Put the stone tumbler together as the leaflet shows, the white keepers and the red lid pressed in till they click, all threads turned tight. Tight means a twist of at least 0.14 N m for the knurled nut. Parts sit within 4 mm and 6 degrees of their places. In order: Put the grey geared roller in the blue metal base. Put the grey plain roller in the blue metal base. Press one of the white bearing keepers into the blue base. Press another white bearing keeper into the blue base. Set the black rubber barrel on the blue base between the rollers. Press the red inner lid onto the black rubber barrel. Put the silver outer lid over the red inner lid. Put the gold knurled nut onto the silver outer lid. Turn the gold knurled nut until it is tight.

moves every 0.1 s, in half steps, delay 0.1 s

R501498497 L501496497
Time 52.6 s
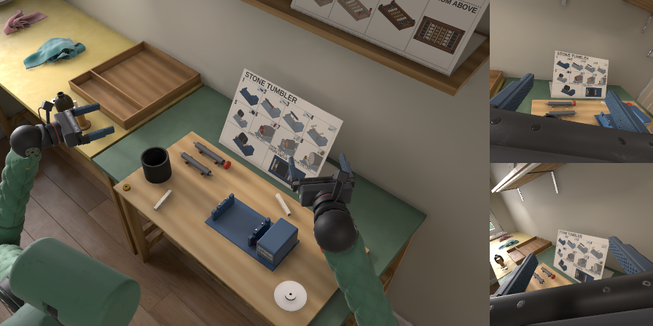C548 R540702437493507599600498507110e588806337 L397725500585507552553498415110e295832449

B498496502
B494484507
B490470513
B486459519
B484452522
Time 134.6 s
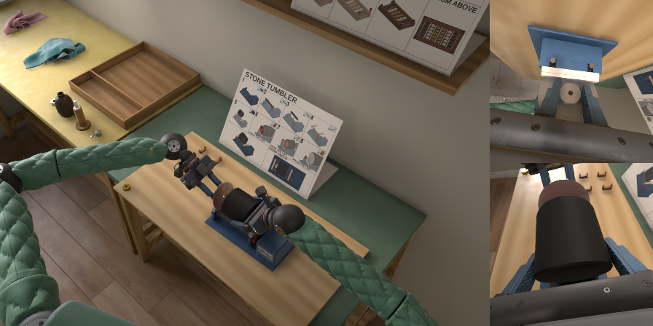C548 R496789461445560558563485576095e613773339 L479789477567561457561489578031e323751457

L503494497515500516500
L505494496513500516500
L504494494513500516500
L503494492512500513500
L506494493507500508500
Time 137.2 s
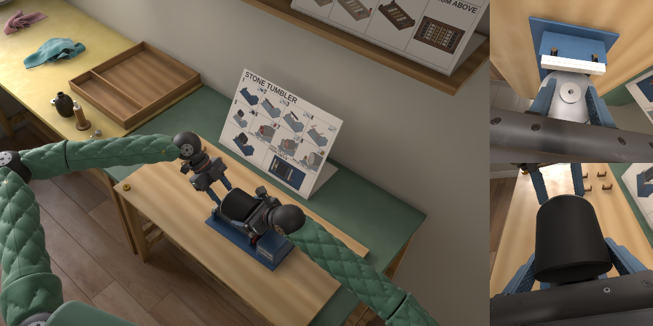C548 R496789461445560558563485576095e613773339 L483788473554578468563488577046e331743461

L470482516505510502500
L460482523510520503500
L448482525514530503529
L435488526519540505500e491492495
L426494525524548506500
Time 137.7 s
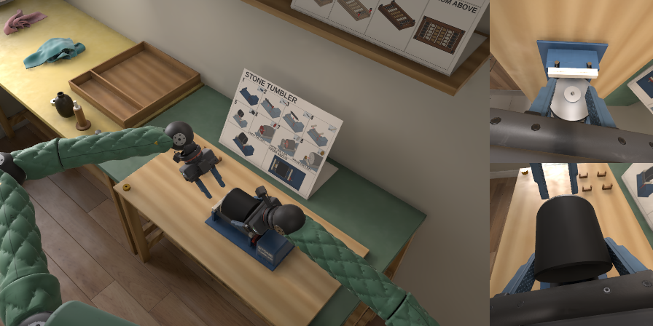C548 R496789461445560558563485576095e613773339 L473785478547581466574484565046e326742459

L416502527525550507500
L406506529525552507500
L399512528526552507500
L393516528526552507500e463504478
L393516528525550507500e462504476
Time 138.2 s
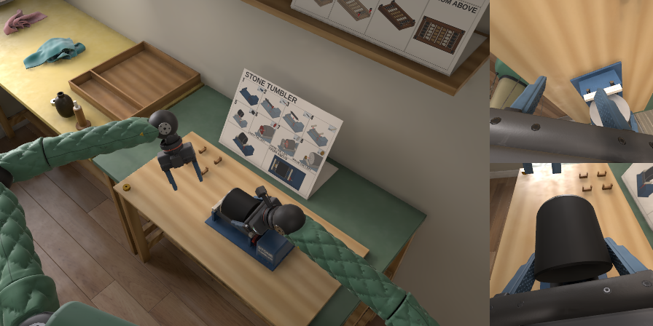C548 R496789461445560558563485576095e613773339 L449786487527591469596478520075e318742454

L395518527525548507500e458504471
R501498497 L393522528525548507500
L393518530525548507500
L395516529522546506500
L399516528522546506500
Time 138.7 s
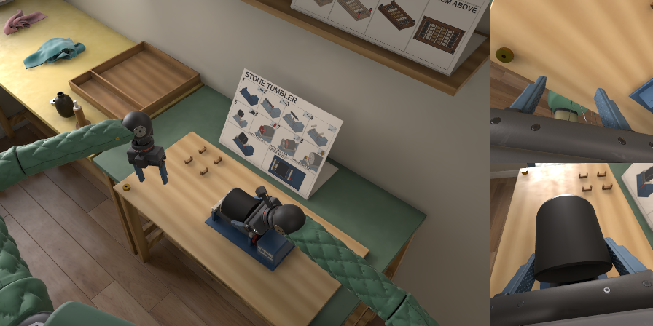C548 R497789461445560558563485576095e613773339 L416793496508598484593487465075e300745440

L409514526522542506500
L425510522519536505500
L446506515515526505500
L467502509510516503500
L486498503503508501500
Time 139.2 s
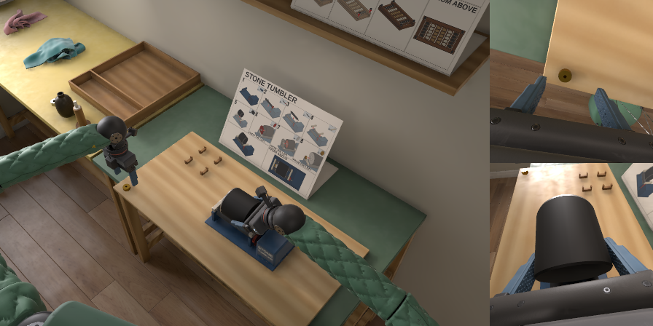C548 R497789461445560558563485576095e613773339 L396796502501600499577498437075e291747431

hold
hold
hold
L501504497503500501469
L501516497
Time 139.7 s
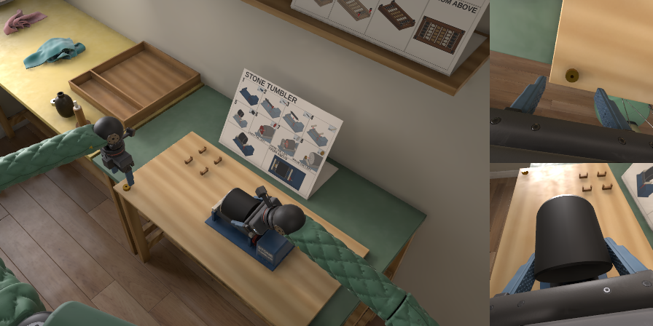C548 R497789461445560558563485576095e613773339 L394797502500600500575500434075e290747430

L502530495
L502540495
L501540497e510502509
L501530497e510500509
L501518497e510500509
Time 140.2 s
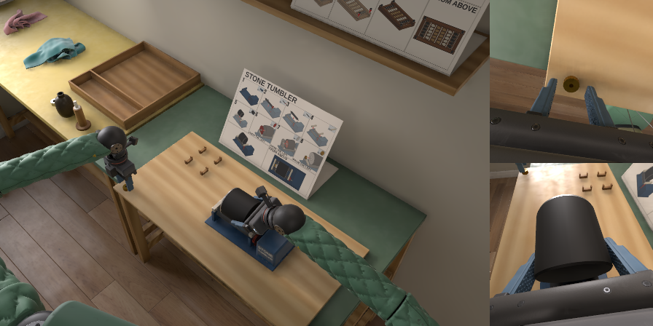C548 R497789461445560558563485576095e613773339 L395807502500600500575500434044e290748430

L501510497
L499502498
hold
hold
L501496497500498500460
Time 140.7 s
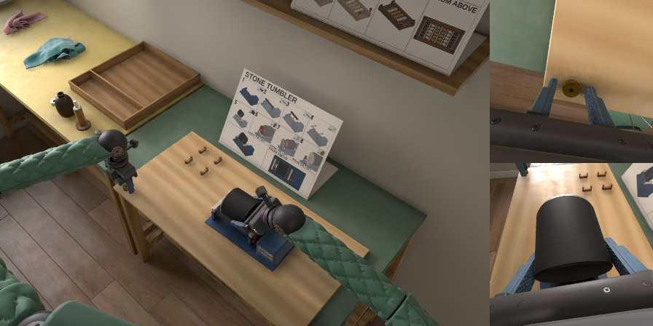C548 R497789461445560558563485576095e613773339 L395809502500600501575500434044e290748430

L501496497500498500460
L501496497500500500460
L501496497500500500476
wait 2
L501490497502502499500
L501482497501502497500
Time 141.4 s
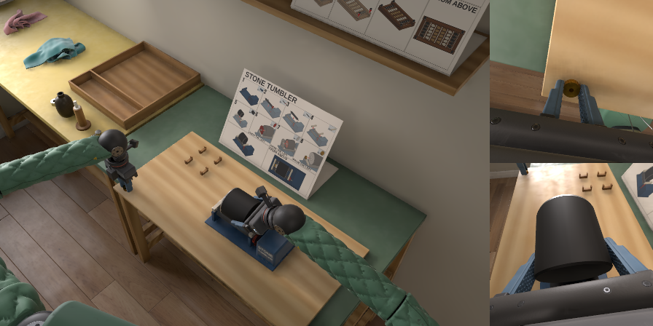C548 R497789461445560558563485576095e613773339 L395809502500600500576500435024e290748430

L506474498501506491500
L514468497501512482500
L526462494501520471500
L538458493502528462500
L552462490504530455500
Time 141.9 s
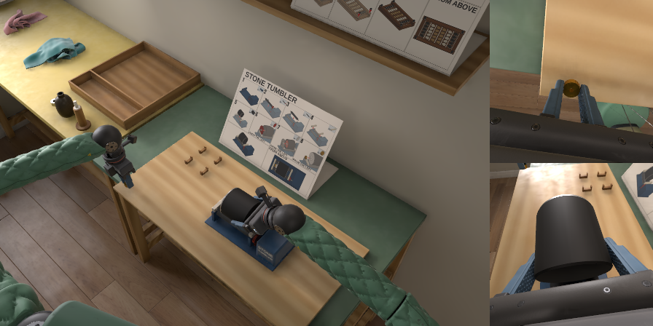C548 R497789461445560558563485576095e613773339 L398803502513599501568492427024e287748427

L566466487502532452500
L578470484502534452500
L588472482504532451500
L594476477504532451500
L602478474504534451500
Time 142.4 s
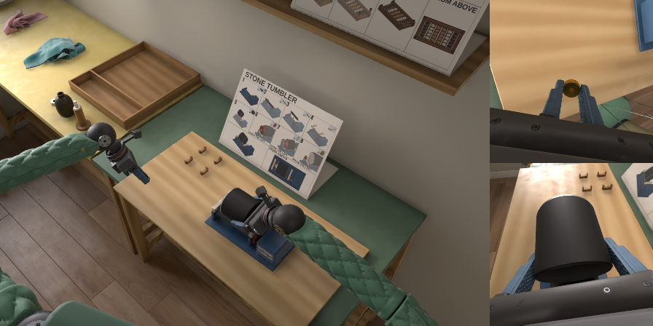C548 R497789461445560558563485576095e613773339 L417795499553585493534472411024e286749426

Re496506506 L605480473502534452500e541504544
L607482470502532452500e548506550
L604484469504532451500
L605486466503534449500
L600486464502534452500
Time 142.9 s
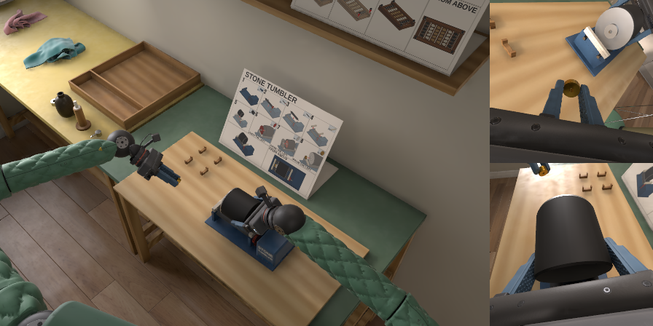C548 R497789461445560558563485576095e613773339 L445790492580554474490469405024e296751436

L592488465503532454500
L584488462502532452500
L575488461502534452500e579554552
L561490465502530456500e574552544
L550490465502526462500e569550537
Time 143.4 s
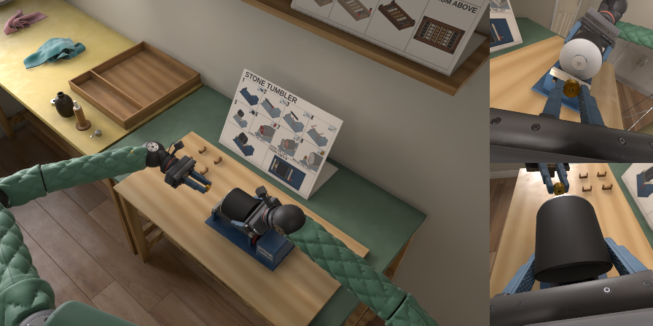C548 R497789461445560558563485576095e613773339 L469788483584518448450486414024e313762450

L537492470501518471500e554538528
L525494477501512482500e540528519
L513494484501506491500
L505496491
L502496495
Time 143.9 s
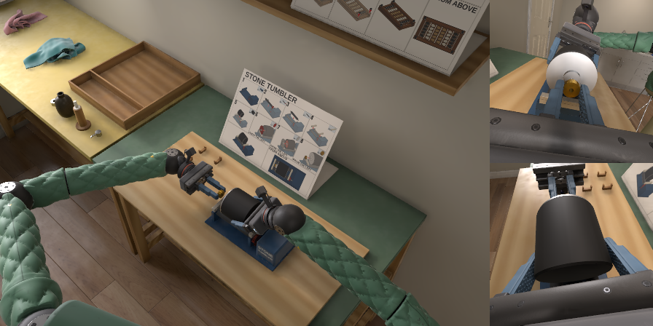C548 R497789461445560558563485576095e613773339 L479786477577500436436500423024e324770456

hold
hold
hold
L501498497
L504498494
L506496493
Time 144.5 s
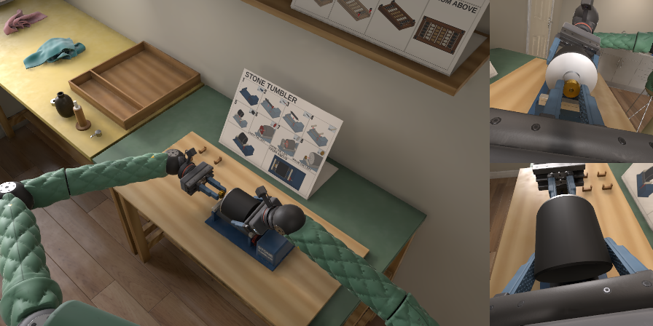C548 R497789461445560558563485576095e613773339 L479787476577500436436500423024e324770456

L508496493501500502500
L507496491
L507496491
L506496493
L506496493
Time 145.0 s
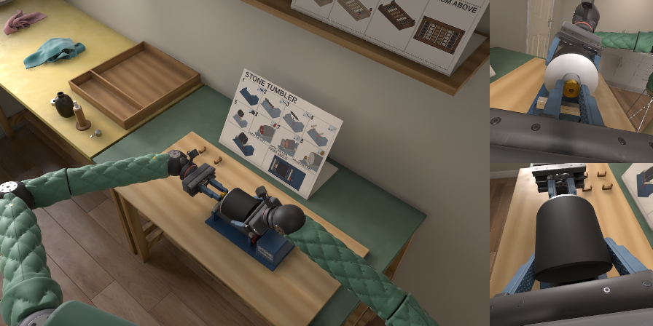C548 R497789461445560558563485576095e613773339 L481786475577501436436500423024e325770456

hold
hold
L501496497
L503498497
L504498494
L506496493
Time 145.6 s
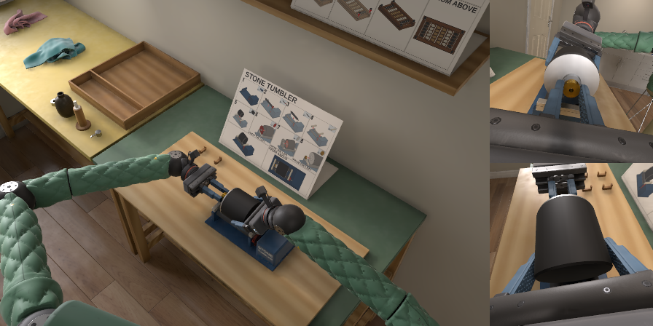C548 R497789461445560558563485576095e613773339 L482787474577501436436500423024e325770456

L506496493
L506496493
L504496494
hold
hold
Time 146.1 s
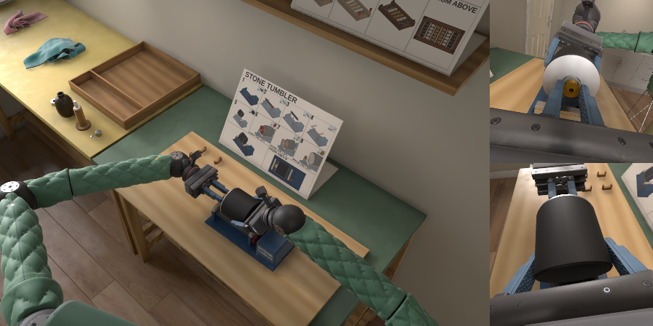C548 R497789461445560558563485576095e613773339 L483786473577501436436500423024e326771457

L501496497529500475500
L501496497558500451500e508530499
L501496497568500443500
L501496497568500443500e510534498
L501496497568500443500
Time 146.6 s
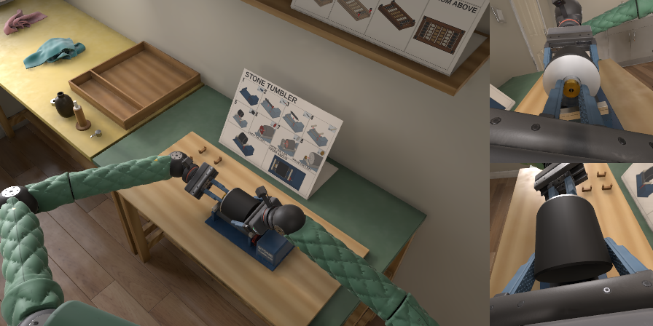C548 R497789461445559558563484576095e613773339 L483786473577501436444551434024e326775456

L501496497568500443500
L501496497554500452500e510528498
L501496497537500468510
L501496497490500508504
L501498497446500548500
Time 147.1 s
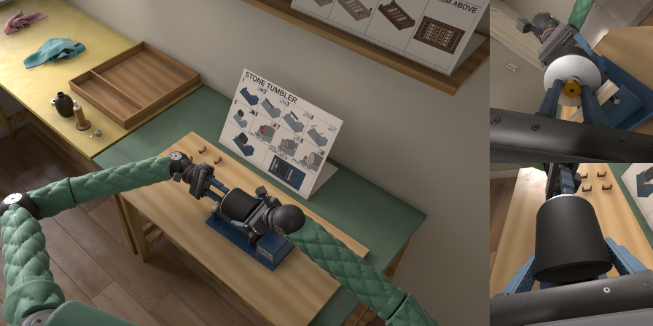C548 R497789461445560558563484576095e613773339 L483786473577500436473591468033e326782454

L499500496425500565500e510468513
L499498498422500568500
L499496498424500567500
L499496498424500567500e509468512
L497496499423500565500
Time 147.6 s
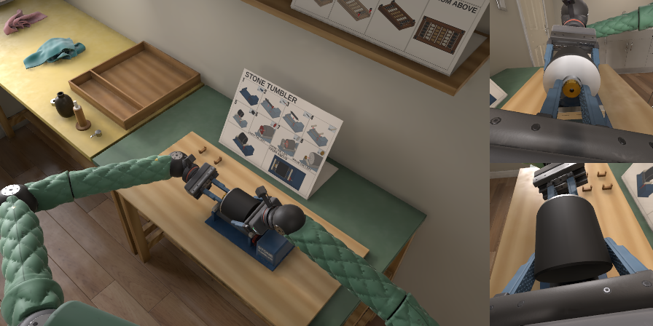C548 R497789461445560558563484576095e613773339 L483786473577501436437521425028e326774456

L499498498423500565500
L501498497424500567500e513470512
L501496497424500567500
L499496498424498567500e513470510
L499498498425498565500
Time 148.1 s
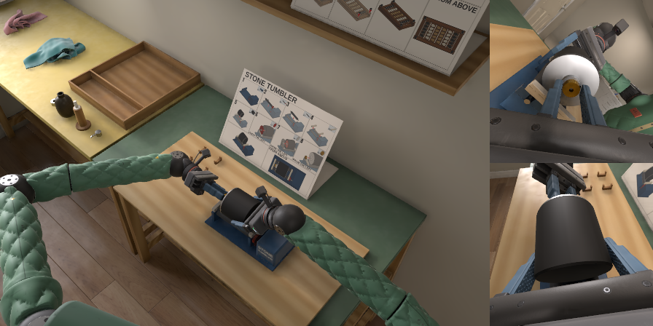C548 R497789461445560558563484576095e613773339 L482786473576500435454431445028e326764458

L501496497423500565500e518468512
L501496497425500565500
L500496496424500567500
L500498496427500564500e520470511
L501498497441500552500
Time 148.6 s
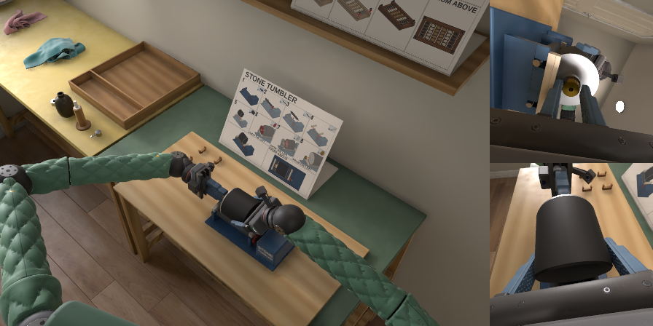C548 R497789461445560558563484576095e613773339 L482786473577500436511401513028e327755459

L499496498463500532489
L499496498510500492500
L501496497557502454500e508526503
L501496497574502438500
L501496497579500434500
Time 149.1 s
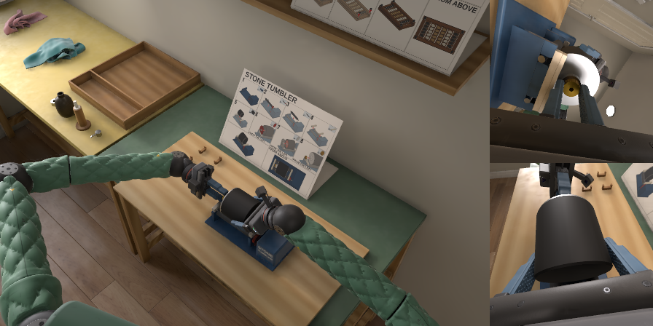C548 R497789461445559558563484576095e613773339 L482786473576501435508401508024e328754460

L501496497578500432500e504540499
L501496497578500432490
L501498497575500435500e506536500
L501498497575500435500
L501496497577500435500e506534500
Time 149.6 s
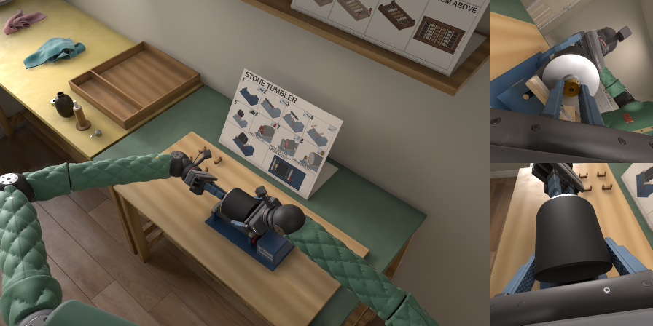C548 R496789461445560558563484576095e613773339 L482786473576501436451435441024e326763458

L501496497578500432500
L501496497577500435500
L501496497577500435500e510538498
L501496497577502435500
L501496497577502435500e512542497
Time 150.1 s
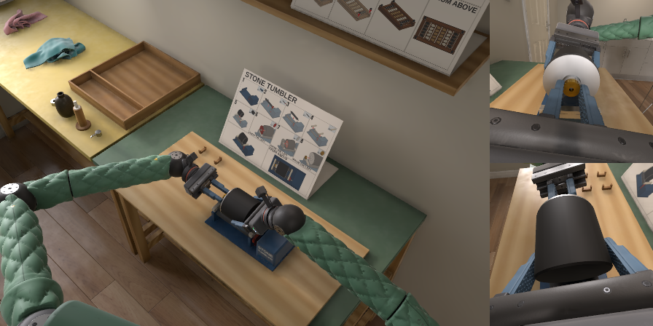C548 R497789461445560558563484576095e613773339 L482786473577501436438528426024e325772456

L501498497576500433500e512540497
L499496498575500435500
L499496498561500448500
L501496497537500468510
L501496497490500508504e511498506
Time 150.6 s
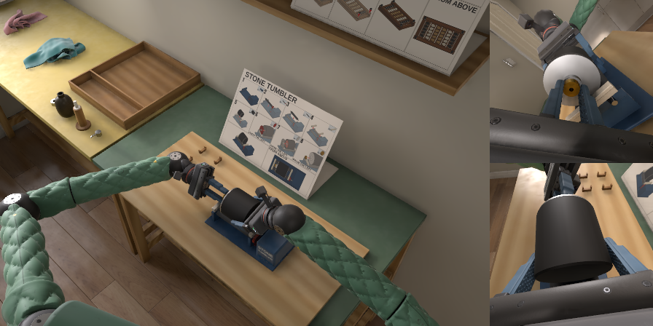C548 R496789461445560558563484576095e613773339 L482786473577500436473590467024e325782454

L501496497446500548500
L501496497427500564500e510468513
L499498498422500568500
L499498498423500565500e509472512
L499498498423500565500
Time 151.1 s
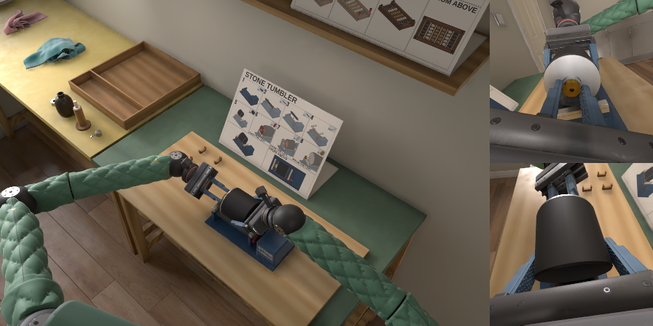C548 R496789461445560558563484576095e613773339 L482786473577501436441540430028e325775456

L501496497424500567500e512468513
L501496497425500565500
L501496497423500565500e513468512
L501496497425500565500
L501496497424500567500
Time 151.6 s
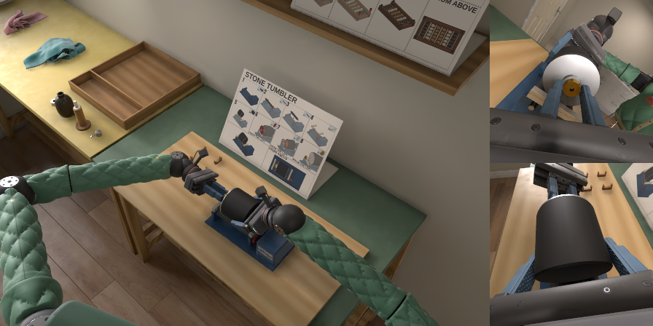C548 R496789461445560558563484576095e613773339 L482786473576500435446446436028e326766458

L500498496424500567500e513470510
L501496497424500567500
L501496497425500567500
L499496498424500567500e514470509
L499496498427500564500
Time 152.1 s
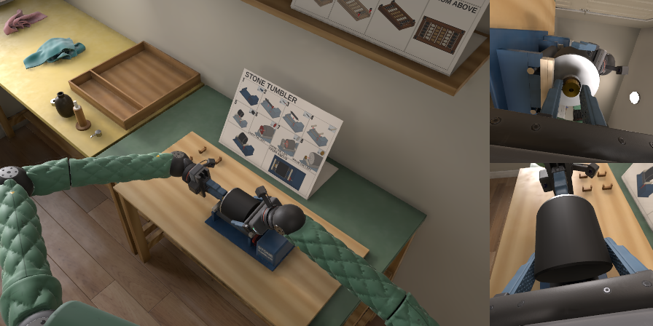C548 R496789461445560558563484576095e613773339 L482786473576501435499400498028e327757459

L501496497441500552500
Re497508503 L501498497458500536500e516482509
L499498498478500520500
hold
hold
